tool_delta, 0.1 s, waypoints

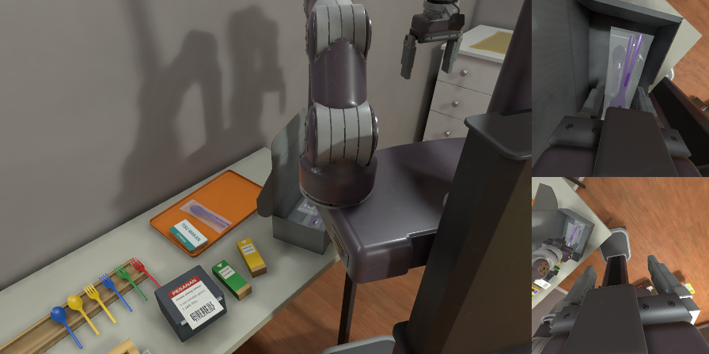R 358 370 865, 0 100 0, 98 0 21, 94. L 110 681 806, 0 100 0, 89 0 -46, 53. Base. Camera 796, -3 61 79, 100 5 0

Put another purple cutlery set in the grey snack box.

R500499500 L500495533500500500498 B500500500
